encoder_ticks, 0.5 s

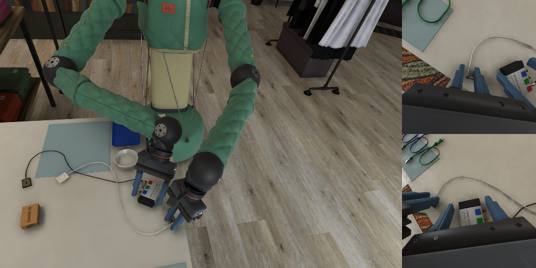R joints 69 26 -72 82 -151 86 -102, 1012 -140 28, 60 -30 -75, -45 -90 0, 72. L joints 73 3 -57 41 67 -74 -33, 1093 -71 20, 21 -39 -90, -88 -47 0, 22. Torso joints 581. Camera 1421 -114 726, -68 18 -71, 13 98 12
2835,2346,1225,2983,328,3025,891,72,2874,2081,1405,2513,2816,1211,1678,22,581

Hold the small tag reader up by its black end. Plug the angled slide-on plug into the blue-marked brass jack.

2842,2347,1207,2971,336,3009,898,72,2871,2078,1404,2505,2814,1217,1675,22,582
